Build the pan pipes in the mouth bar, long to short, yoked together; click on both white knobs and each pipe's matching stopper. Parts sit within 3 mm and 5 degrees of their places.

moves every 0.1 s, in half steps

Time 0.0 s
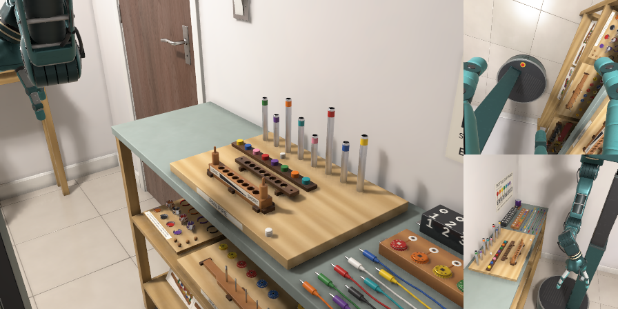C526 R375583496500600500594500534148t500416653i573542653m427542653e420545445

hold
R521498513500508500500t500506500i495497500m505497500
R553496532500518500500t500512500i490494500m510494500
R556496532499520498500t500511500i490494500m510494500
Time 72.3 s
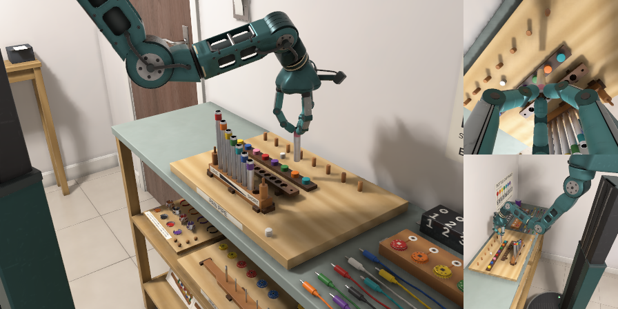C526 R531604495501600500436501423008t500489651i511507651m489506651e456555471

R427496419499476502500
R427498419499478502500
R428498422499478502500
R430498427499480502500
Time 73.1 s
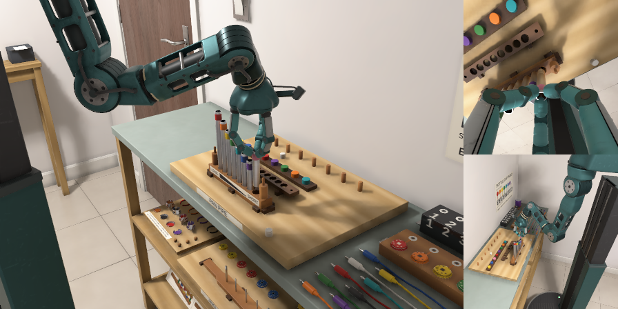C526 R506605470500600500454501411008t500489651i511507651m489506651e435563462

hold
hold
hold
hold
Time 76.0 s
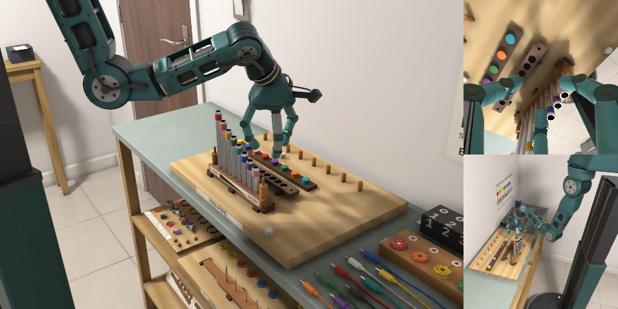C526 R516605477500600500421500438056t500463652i531518652m469518652e438562464

R504538545500520500500
R491558550500510500500
R482570551
R481568538
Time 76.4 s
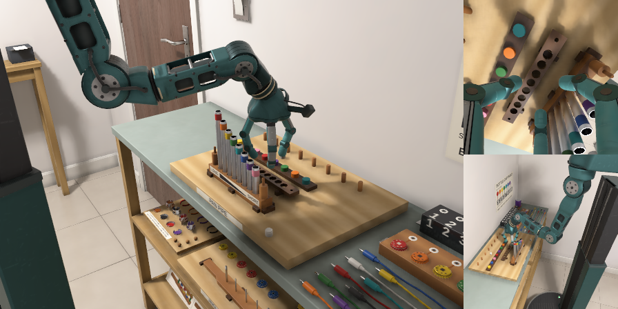C526 R515618488500600499416499446056t500463652i532518652m468518652e435563467

R490554520
R496532505
R499512502
hold
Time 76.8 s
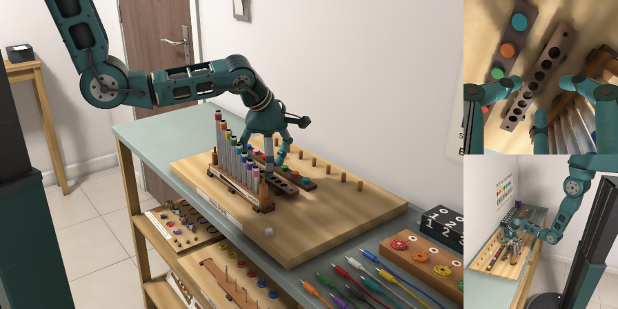C526 R514624489500600499416500446056t500463652i532518652m468518652e434563467

hold
R500518500t500503500i498499500m502499500
R500536500t500508500i493496500m507496500
R500542500t500502500i497498500m503498500
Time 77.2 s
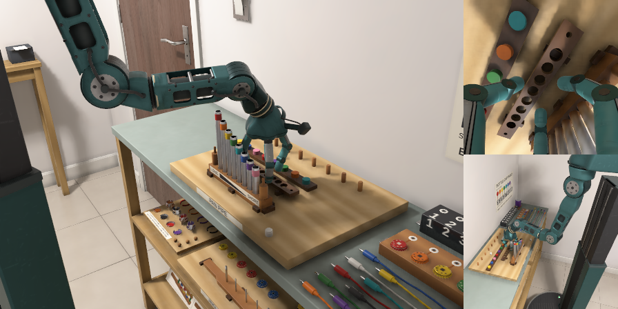C526 R514628489500600499416500446048t500468652i528516652m472516652e435563467

R500534500t500509497i488493496m512493496
R501520498t500503500i498499500m502499500
Rt500504501i497498501m503498501
Rt500502500i498499500m502499500
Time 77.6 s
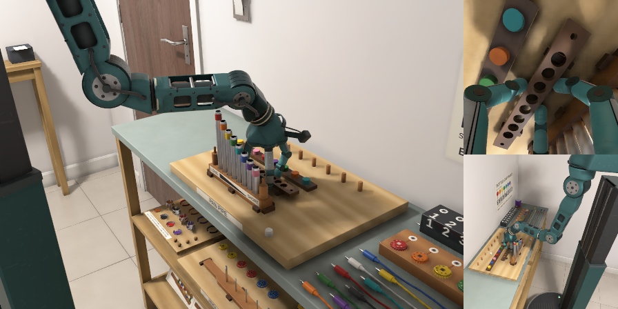C526 R514632489500600500416500446040t500471653i524514652m476514652e435563467

Rt500510496i486492494m514492494
Rt500518491i477487487m523487487
R500494500t500520491i479488488m521488488
R500472500t500525489i485491492m516491492
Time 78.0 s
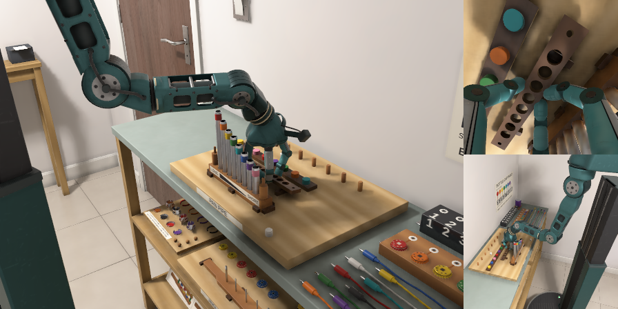C526 R514631489500600500416500446020t500468652i510506645m490506645e435563467

R500448500t500525490i488493494m512493494
R498422499501500498500
R496408499
R493400497t500525490i492495495m509495495
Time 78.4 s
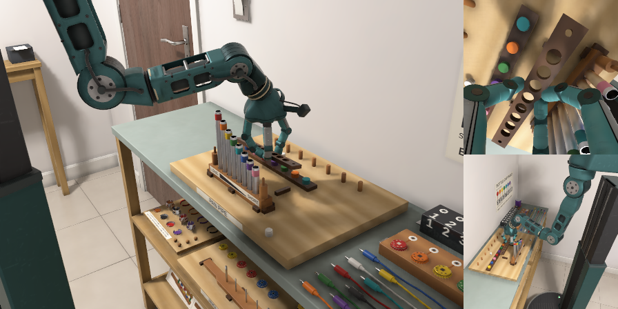C526 R513615489502600500416501446018t500467653i509505645m491505645e433563467

R490400494502500501500t500523491i494496497m506496497
R483400489503500499500t500522492i496498498m505497498
R474404483t500520493i497498499m503498499
R462416476501500498500t500519494i498499500m503499499
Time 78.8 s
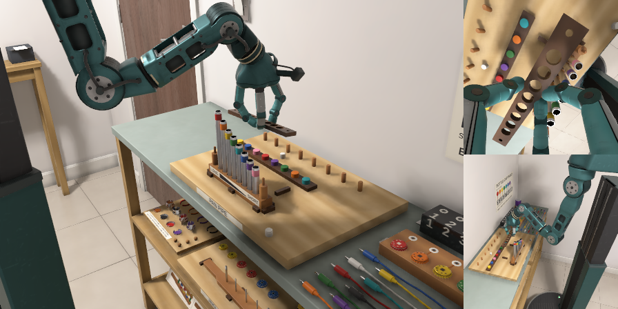C526 R509594486503600501416503446020t500467653i509505646m490506646e433563466

R452432470t500518494i499499500m502499499
R446454468500500500500t500517494i500500501m501500500
R450474469502500501500t500515495i502501501m498501501
R462498476t500513496i503502502m497502502
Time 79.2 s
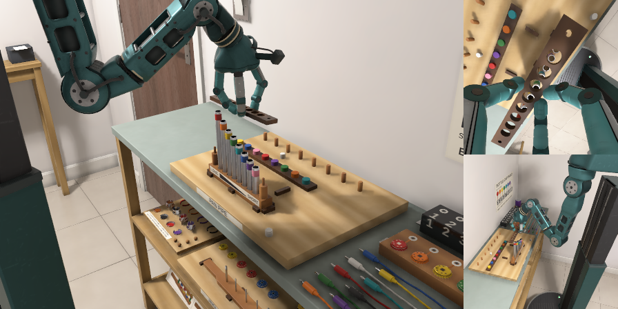C526 R499586480505600503416505446022t500467653i511507647m489506647e427564464

R477514487i504502502m496502502
R491516494t500512497
Rt500511497
hold
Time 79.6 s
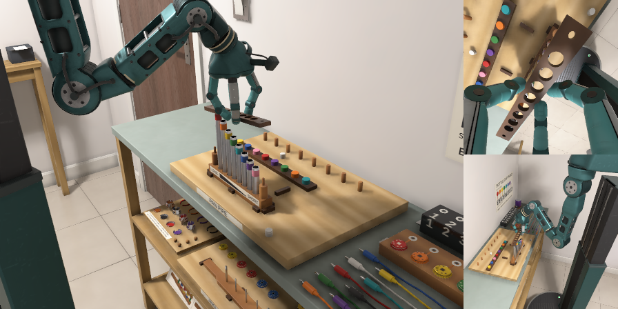C526 R497588479504600503416505446027t500469653i515509649m485509649e423564464

Rt500509497
Rt500508497i502501500m499501500
R501500498506500502500i502501501m498501501
R499502497512500503500
R499504497516500504500t500509497i496498499m503498499
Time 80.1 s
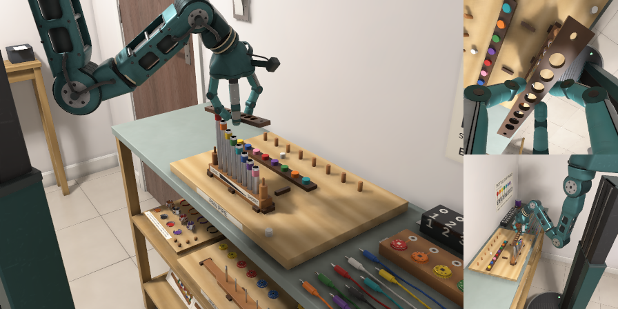C526 R497588479503600506416506446031t500470653i518510650m482510650e423564464

R499504497515500506500t500514495i491495495m509495495
R501500498509500504500t500515495i490494495m510494495
hold
R500500500i493496497m506496498
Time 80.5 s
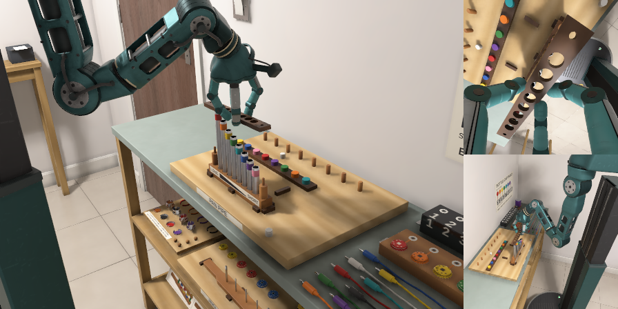C526 R497589479500599514416508447026t500469653i515508649m485508649e424564463

hold
Rt500514496i496498499m504498499
R500504500503500503500t500512496i498499499m503498498
R500508500505502504500t500511497i499500500m501499499
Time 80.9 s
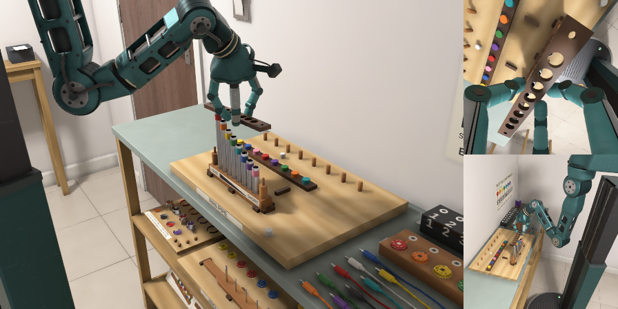C526 R497589479500599514416507447027t500469653i515509649m485509650e424564463

R500514500t500509497i501501500m499500500
R500518500502500501500t500508498i502501501m498501501
R500522500t500507498i502502501m498501501
R498524499t500508498i501500501
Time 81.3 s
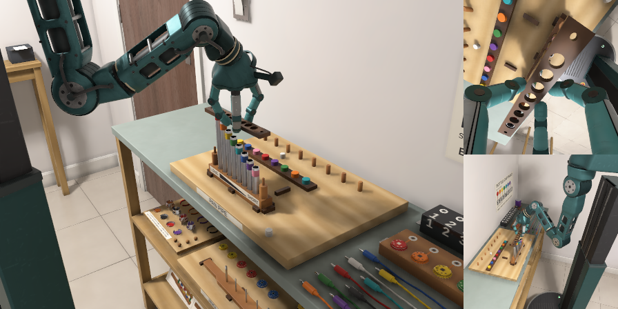C526 R497592479499599516415507447031t500470653i518510650m482510651e423564463

R498528499
R500526500t500507498
R500518500t500506498i500500499
Rt500505498i501501500m499501500
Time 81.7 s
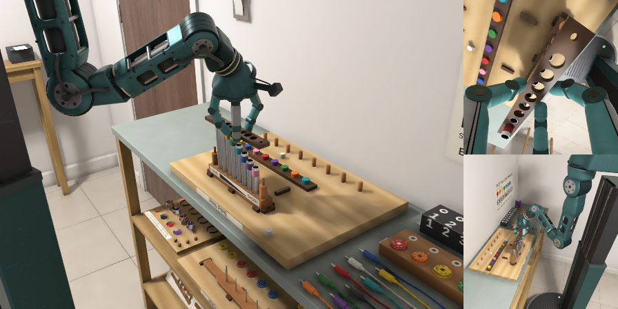C526 R497597479499599516415507447031t500470653i518510651m482510651e421564463

Rm498501501
Rt500506498m500501500
R500502500t500508498i495497498m505497498
R502510501503500503500t500512496i490494495m511494495
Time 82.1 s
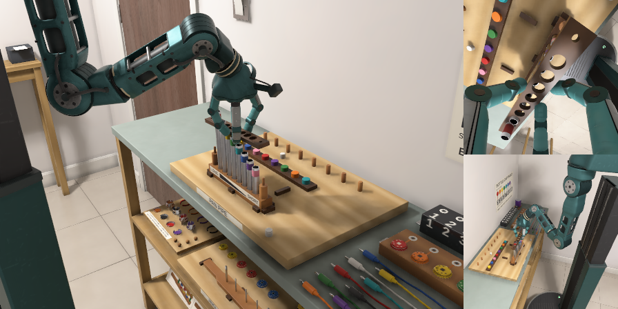C526 R497598479499599516415507447033t500470653i519511651m481511651e420564463

R504522501507498505500t500513496i489494495m512494495
R504534500505498504500i492496496m509496496
R501544498t500511496i496498499m503498499
R500550500t500510497i500500501m499500500
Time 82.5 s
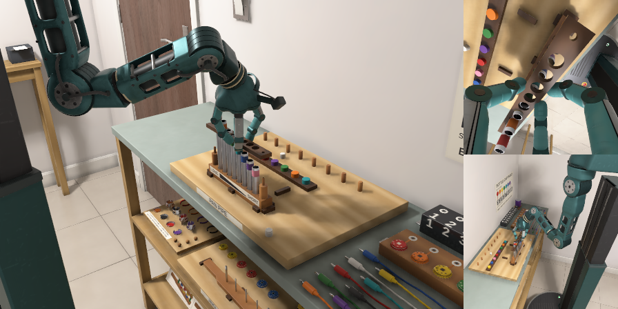C526 R497604479496598519416506446027t500469653i516509649m485509650e421564463

R499550502t500508497i502501501m498501501
R499544502t500507498i502501501m497501501
R500538500t500506498i503501501m497501501
R500532500t500505499m498501501
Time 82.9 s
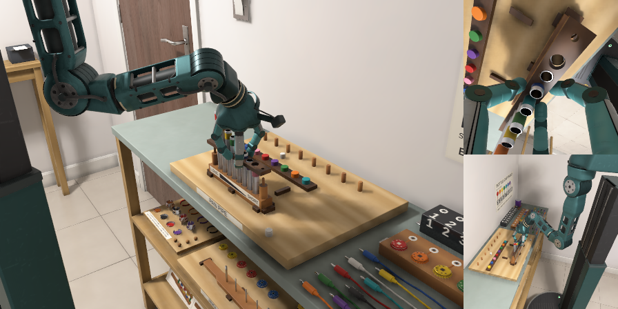C526 R497614479496598519416506446032t500470653i519511651m481511651e419564463

R500528500
R498526499t500506498i497499499m503499499
R498524499t500505498i498499499m502499499
R498514499t500504499i499500500m501500500
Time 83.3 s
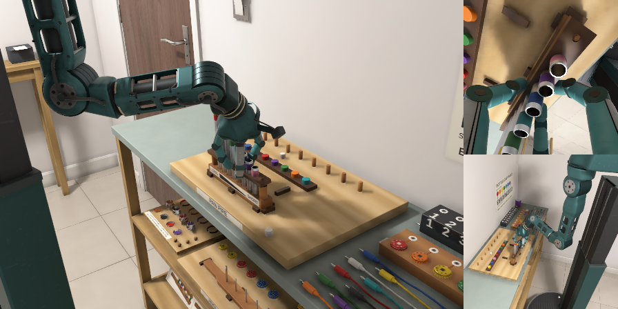C526 R497619479496598519416507447033t500471653i520512652m481511651e419564463

Rt500503499m500501500
R500502500t500506498i496499498m503499499
Rt500507498i495498498m504499499
Rt500505499i497499499m503499499
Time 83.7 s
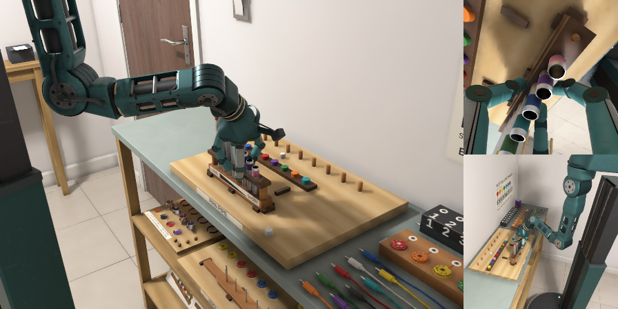C526 R497620479496598519416507447032t500470653i519511651m481511651e419564463

Rt500501500i500500501m501500500
R500498500t500499500i502501501m499501500
Rt500499500m498501501
Rt500498499i503502500m497502500
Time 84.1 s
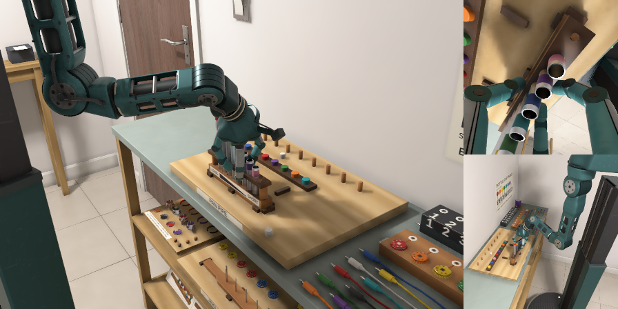C526 R497620479496598519416507447035t500468654i520511652m480511651e419564463

Rt500498500i503502500m497502500
Rt500495499i507504500m493504500
Rt500497500i507504501m493504501
R500494500t500499500i506504501m494504501
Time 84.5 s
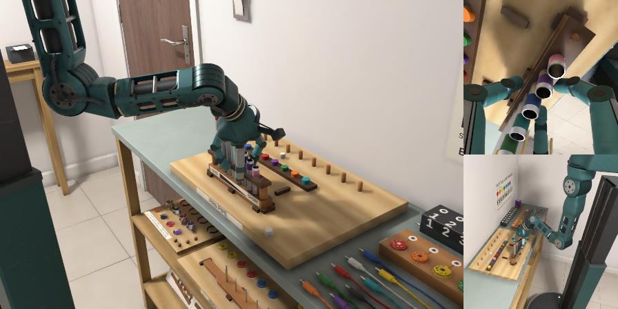C526 R497620479496598519416507447047t500464653i526515652m474515652e419564463

R500470500t500501500
R501446498
R507438492498494499500
R518446481494488498500
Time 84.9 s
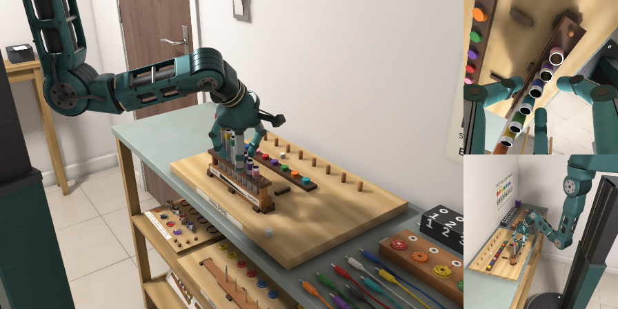C526 R498611478496598518417507445051t500465653i529517653m471517652e420564463

R534468462493478497500t500501500m499501500
R546490443491472496500
R547512426489468496500
R538530416489466496500
